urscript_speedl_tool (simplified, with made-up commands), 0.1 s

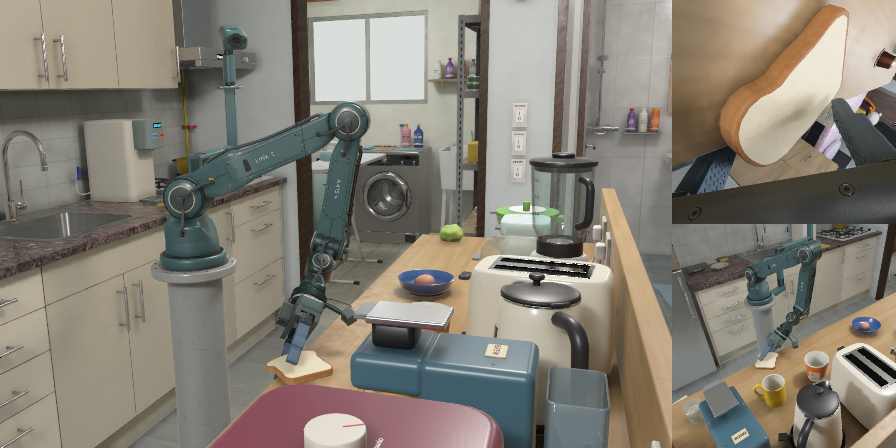R -99 480 1093, -26 62 -74, 33 -67 -67, 80. Camera 483, 0 20 98, 100 2 0

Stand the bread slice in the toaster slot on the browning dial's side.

speedl(in_tool([-0.003, 0.011, -0.008, 0.00, 0.00, 0.00]), a=5)
rq_move(123)
